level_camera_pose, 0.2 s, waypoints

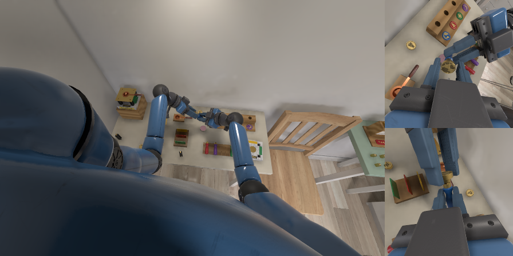R 47 742 463, -66 60 45, 36 -27 89, 18. L 11 715 469, 70 71 -6, 27 -34 -90, 37. Base. Camera 1644, 0 88 47, 100 0 0
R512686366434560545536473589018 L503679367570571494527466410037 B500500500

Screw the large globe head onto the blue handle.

R512686366434560545537473589000 L503679367570571494556440443037
